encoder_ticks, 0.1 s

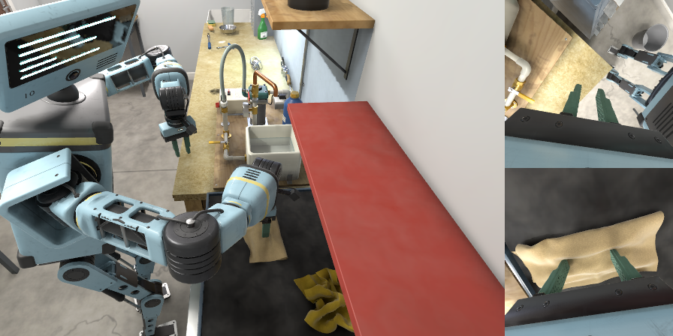R joints 118 54 -112 100 -85 78 -120, 481 -320 24, -1 -1 -100, -28 -96 1, 76. L joints 114 19 -89 120 98 -89 17, 326 25 100, -1 -1 -100, -99 -12 1, 28. Torso joints 482. Base. Camera 223 -810 746, 30 68 -67, 91 -41 0
3392,2664,770,3186,1086,2931,682,76,3341,2269,1032,3409,3167,1038,2246,28,482,0,0,2048

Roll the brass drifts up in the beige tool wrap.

3387,2658,772,3167,1087,2927,670,76,3341,2268,1032,3407,3167,1038,2245,28,482,0,0,2048
